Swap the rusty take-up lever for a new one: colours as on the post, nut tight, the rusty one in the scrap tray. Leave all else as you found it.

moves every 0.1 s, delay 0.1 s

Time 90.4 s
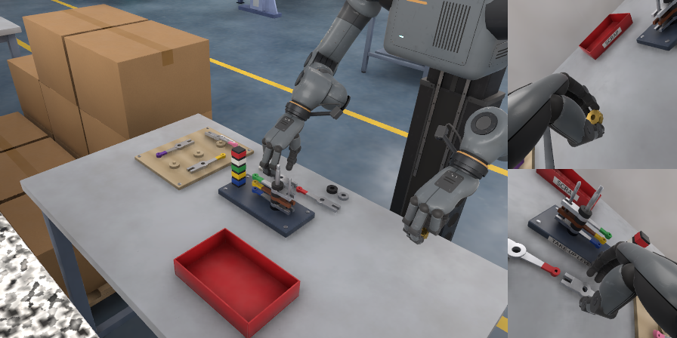C533 R521643478500600500424500434036t516520623i526573624m506573624r487541563e556614582 L584634411500600500583500556021t517473623i525435625m506436625r486458556e677533413

R499453494r500500502
R498453485500499500500
R497458476
R495468466501498500500
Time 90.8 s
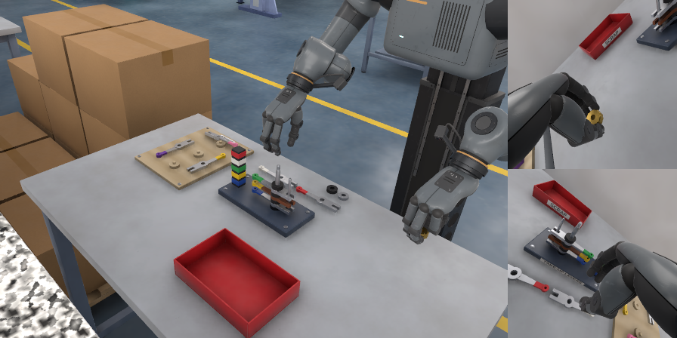C533 R521623475500600499425499434037t516520623i526573624m506573624r487540566e551612574 L584634411500600500583500556021t517473623i525435625m506436625r486458556e677533413

R494476458501497500500
R494483453500496500500
R494489454499497500500e488482461
R495501462499498500500e493486472
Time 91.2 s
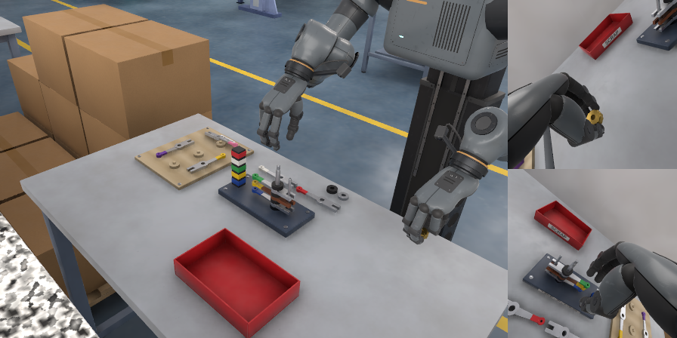C533 R518612458500600501428501431037t516520623i526573624m506573624r487540566e544606554 L584635411500600500583500556021t517473623i525435625m506436625r486458556e677533413

R496513472
R498524486499499500500
R499530496 Lt501484496i500509497
R500533501
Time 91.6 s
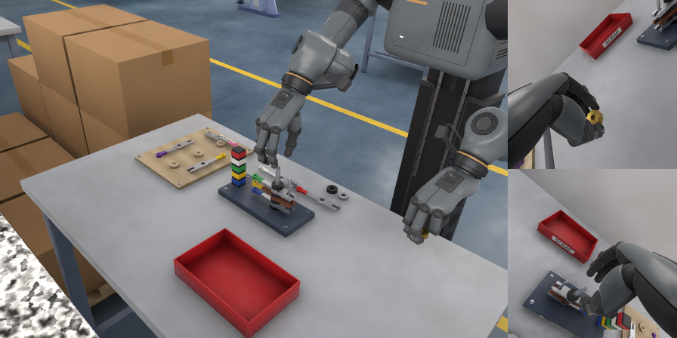C533 R517616445501600501429501429036t516520623i526573624m506573624r487540566e543603546 L584635410500600500583500556021t517473623i525435625m506436625r486458556e677533413

R500532501
R501525501
R501517501
R500508500
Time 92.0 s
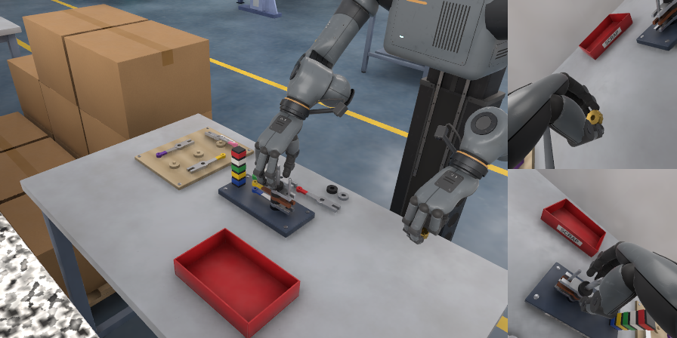C533 R517630446500600500429500429036t516520623i526573624m506573624r487540566e546606550 L584635411500600500583500556021t516474623i525435625m506436624r486458556e677533413

R500503500
hold
hold
R500501501t501502500i500499500m500497500
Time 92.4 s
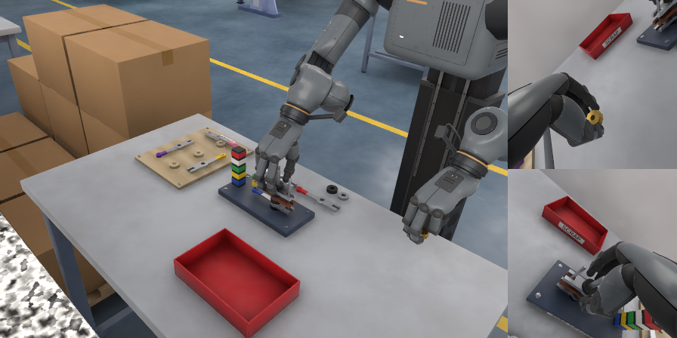C533 R517631445500600500429500429036t516520623i526573624m506573624r487540566e547606550 L584635411500600500583500556021t516474623i525435625m506436624r486458556e677533413

R500502501t501504500i500496500m500495500
R500502500500500501500m500495500
Rt500503500i500496500m500495500
Rt500503500i500496500m500495500
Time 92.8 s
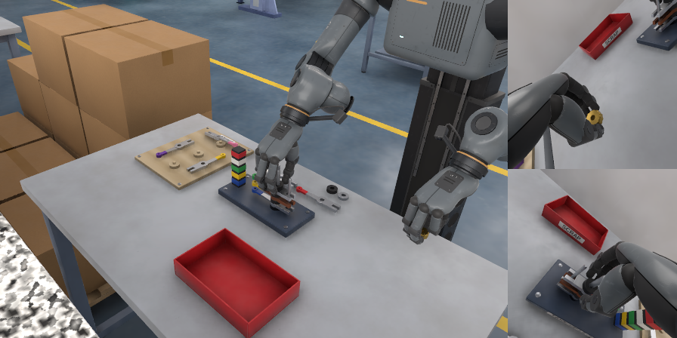C533 R517632446500600500429500429029t517524623i526570624m506568625r487540566e547607550 L584635411500600500583500556021t516474623i525435625m506436624r486458556e677533413

Rm500495500
Rt500503501i500496501m500500499
Rt500503501m500501500
Rt500504500i500501500m500501500
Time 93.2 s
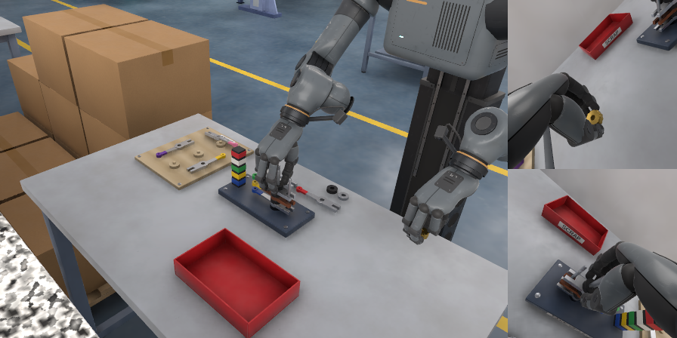C533 R516632445499600500429500429023t517526624i525566625m506565624r487540566e547607550 L584635411500600500583500556021t516474623i525435625m506436624r486458556e677533413

Rt500501500i500497499
R500500501t500507498i499493498m500496499r500500499
R500499501t501512497i499490498m500493498r500500497
R500493501m500494498
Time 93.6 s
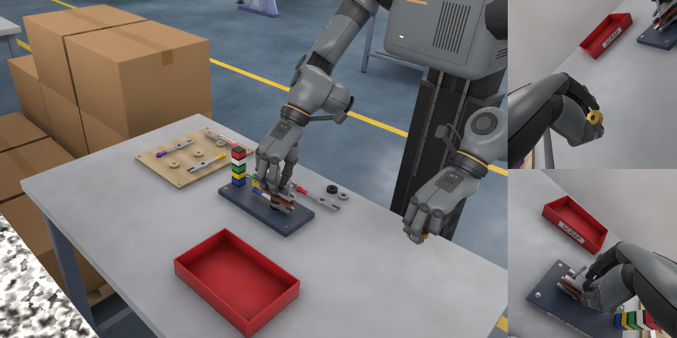C533 R517632445500600500429500429021t517528624i525566625m506565625r487540566e547607550 L584635411500600500583500556021t516474623i525435625m506436624r486458556e677533413

R500485500r500500497
R500475500t501512497r500500497
R500468501t501510497r500500497
R500464501r500500497
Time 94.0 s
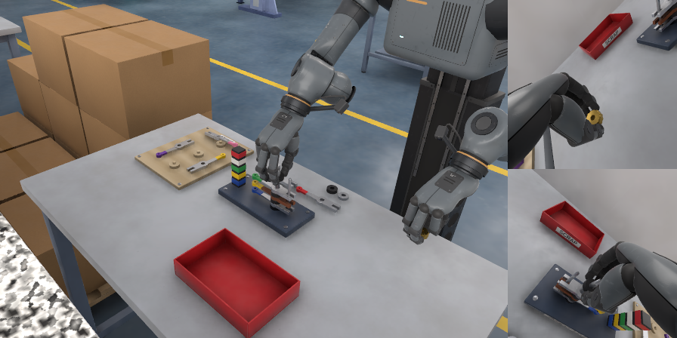C533 R517624445499600500429499429019t517529623i525565625m506564624r487540562e546606549 L584635411500600500583500556021t516474623i525435625m506436624r486458556e677533413

R502465502r500500497e491490492
R509471509
R519482518
R528497528t501512497r500501499
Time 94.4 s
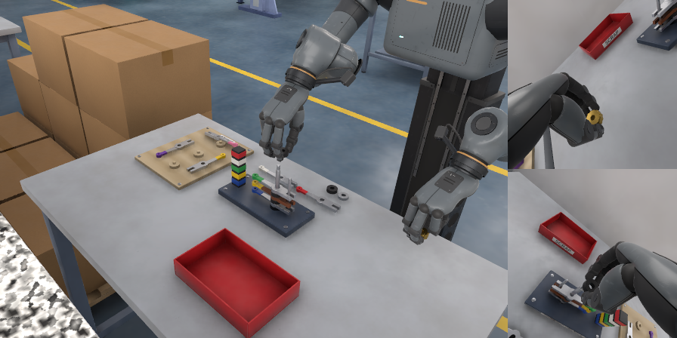C533 R521610449499600500429499429020t517528623i525565625m506564624r487540558e543604548 L584635411500600500583500556021t516474623i525435625m506436624r486458556e677533413

R534509534t502514496i499491497m500495498
R536515536t502515496m500494498r500501499
R536519535t502516495i499490497m500494497r500501499
R533526532r500501499e517514536
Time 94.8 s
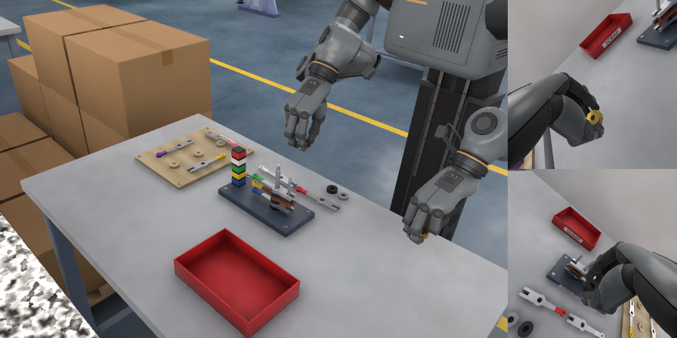C533 R536616464499600499429499429019t517529623i525564625m506564624r487542557e551612561 L584635411500600500583500556021t516474623i525435625m506436624r486458556e677533413

R528534527r500501499e516511537
R521544519t502513497i499492498m500496499e516508534
R513549511t501510497i499493498m500497499e514505528
R506548506
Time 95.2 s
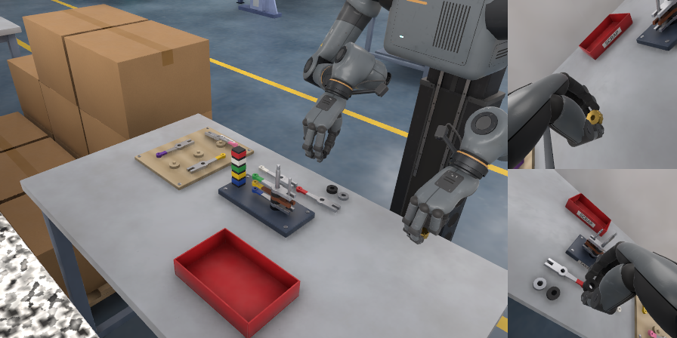C533 R545633473499600500429499429019t517529623i525565625m506564624r486543556e557615576 L584634411500600500583500556021t516474623i525435625m506436624r486458556e677533413

R502543502500500499500
R500533500
R500521500t501512498m500496499
R500509500t501511498
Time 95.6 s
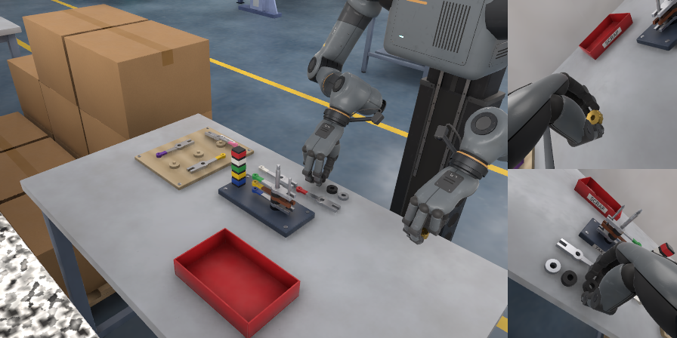C533 R545647473500600500429500429019t517528623i525564625m506564624r486543556e560616580 L584635411500600500583500556021t516474623i525435625m506436624r486458556e677533413

R500503500
hold
hold
R500500501500499500500t501506499i500496499m500498499
Rt500499500i500499500m500499500
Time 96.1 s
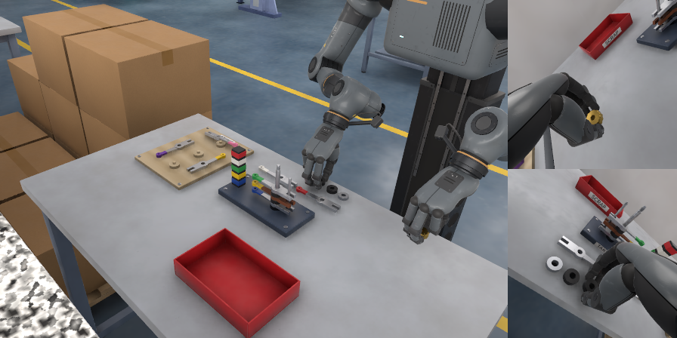C533 R545649473500600500429500429019t517528624i525564625m506564624r486543556e560616580 L584634411500600500583500556021t516474623i525435625m506436624r486458556e677533413

R500500500i500501500m500501500
Rt500499500i500502500m500502500
Rt500499500i500503500m500503500
R500499500t500498500i500503500m500503500
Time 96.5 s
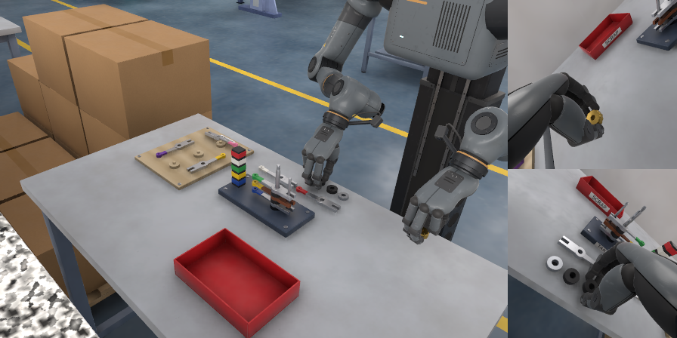C533 R545648473500600500430500429023t517526624i525566625m506565624r486543556e560616580 L584635411500600500583500556021t516474623i525435625m506436624r486458556e677533413

R500492500t500493500i501508500m500506500r500499504
R500483500t500494500i501506500r500499505
R500471500t500497500m500504500r500500506
R499460499r500499505e490497489
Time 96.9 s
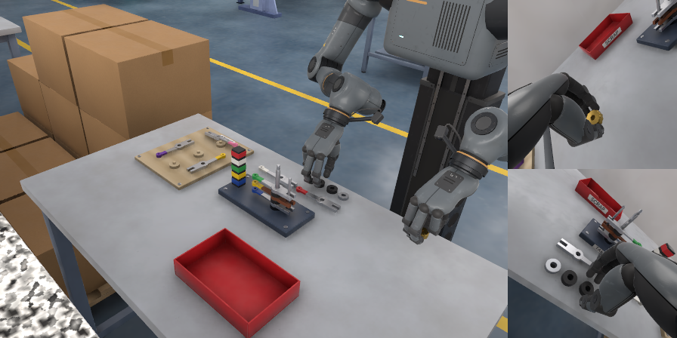C533 R545644473500600500430500429035t517521624i526573625m506571624r487542560e559616579 L584635411500600500583500556021t516474623i525435625m506436624r486458556e677533413

R497452497r500499505
R493450493i500499500
R484454485
R475461476
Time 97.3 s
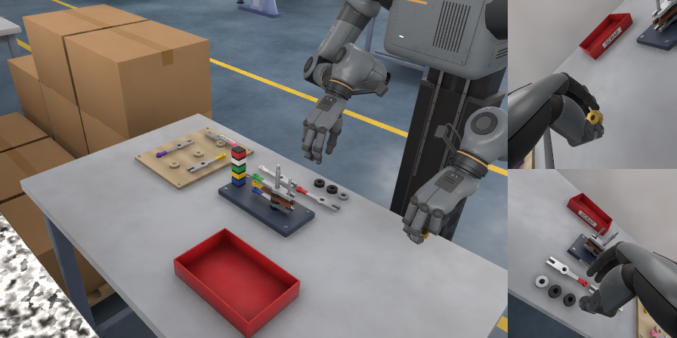C533 R544626472500600500430500429036t517521624i526573625m506572624r487541566e555615572 L584634411500600500583500556021t516474623i525435625m506436624r486458556e677533413

R468473469
R464482465
R462487464
R463491465500501501500e482480471
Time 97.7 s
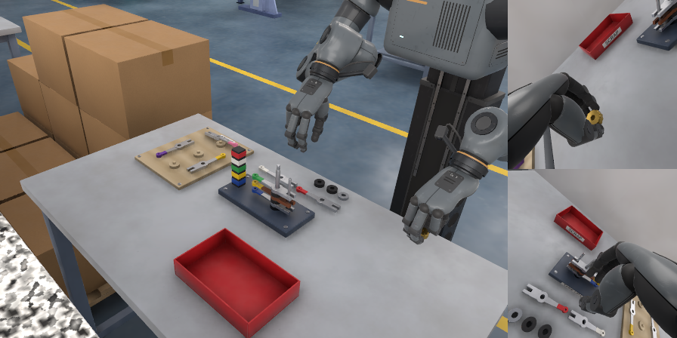C533 R529612457500600500430501429035t517521624i526572625m506573624r487541566e546607552 L584635411500600500583500556021t516474623i525435625m506436624r486458556e677533413

R469502470
R476514478
R487526488
R496534497
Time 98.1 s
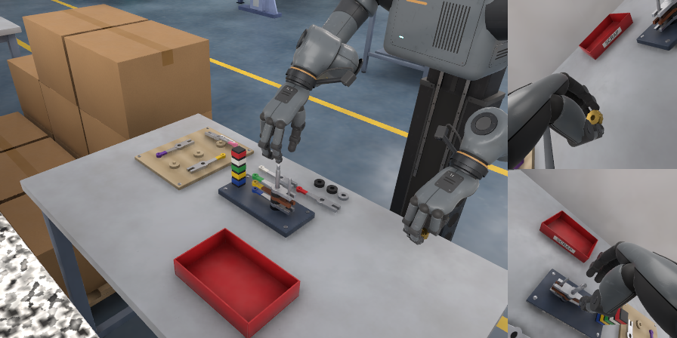C533 R518613446500600501429501429035t517521624i526572625m506573624r487541566e543602546 L584635411500600500583500556021t516474623i525435625m506436624r486458556e677533413

R500538501
R500537501
R500529501
R501520501
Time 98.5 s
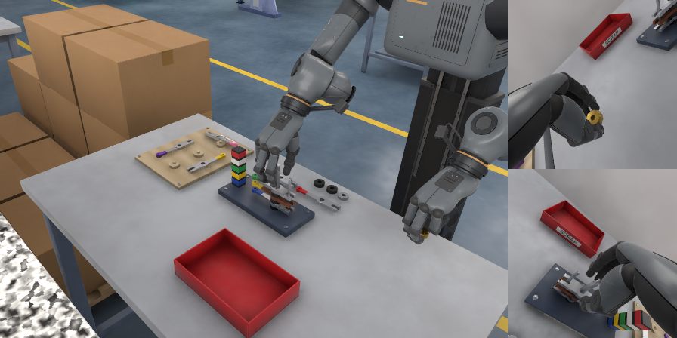C533 R517628445500600500429500429035t517521624i526572625m506573624r487541566e546606549 L584634411500600500583500556021t516474623i525435625m506436624r486458556e677533413

R501510500
hold
R500500501
hold
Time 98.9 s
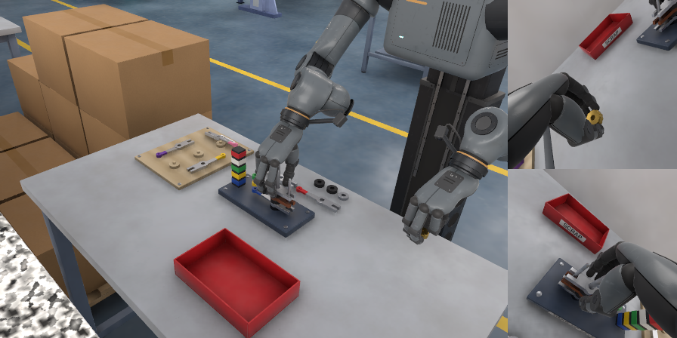C533 R517633445500600500429500429035t517521624i526572625m506573624r487541566e547607550 L584635411500600500583500556021t516474623i525435625m506436624r486458556e677533413

hold
R500500500
R500501500t500506500i499494500m500495500
R500502500
R500502500t500505500i499494500m500495500
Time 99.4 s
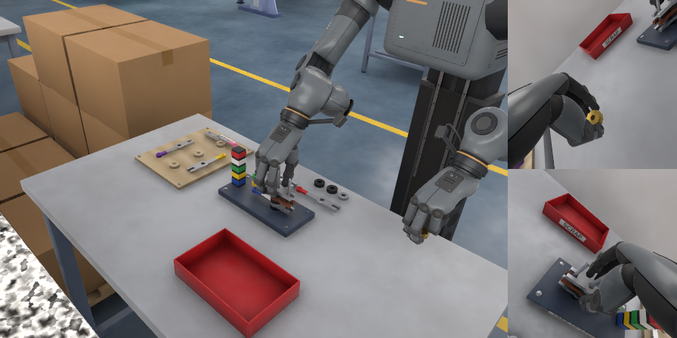C533 R517634446500600500429500429027t517525624i525568625m506569624r487541566e547607550 L584635411500600500583500556021t516474623i525435625m506436624r486458556e677533413

Rt500505500i499494500m500495500
R500501500t500504500i500499500m500495500
R500501500500500499500t500505500m500495500
Rt500503499i500495499m500499500
